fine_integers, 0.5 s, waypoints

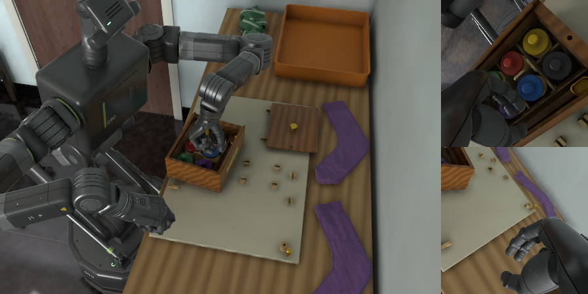R 432 -258 162, 1 0 -100, 70 71 0, 22, tips 15 29 125, 24 65 125, 6 65 125, -10 40 66, -21 39 59. L 405 61 116, 47 -2 -88, 88 13 46, 17, tips 15 -31 124, 24 -62 125, 6 -62 125, -10 -41 65, -22 -39 59. Camera 867 -646 1074, -35 56 -75, 85 53 0
43170,-25842,16213,11949,29008,46,2155,1519,2862,12460,2382,6524,12518,589,6510,12502,-982,3987,6593,-2109,3948,5949,40491,6132,11624,18005,20526,4286,1654,1467,-3064,12397,2384,-6199,12529,622,-6236,12516,-993,-4071,6548,-2165,-3916,5919

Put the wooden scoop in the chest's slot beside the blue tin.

43178,-25854,16217,11947,29007,49,2169,1536,2869,12461,2384,6543,12502,585,6555,12497,-987,3978,6584,-2079,3952,5961,43719,8697,12248,19467,23106,1479,4467,1465,-1686,12399,2384,-7701,12530,623,-7719,12517,-997,-4035,6504,-2154,-3907,5953
